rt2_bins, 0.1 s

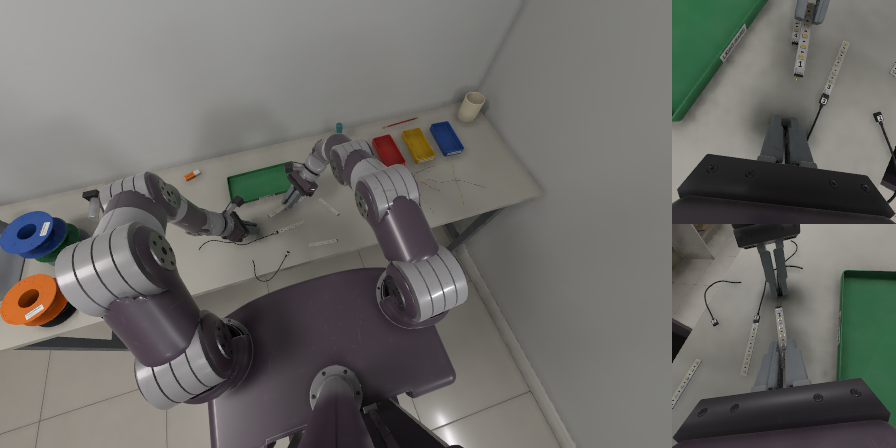R 507 5 46, -26 70 -67, 93 36 1, 11. L 459 141 17, 19 -47 -86, -93 -37 0, 10. Camera 3 -18 849, 42 -13 -90, -29 -96 0

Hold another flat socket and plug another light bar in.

0 128 128 128 128 128 128 255 128 128 128 128 128 128 255
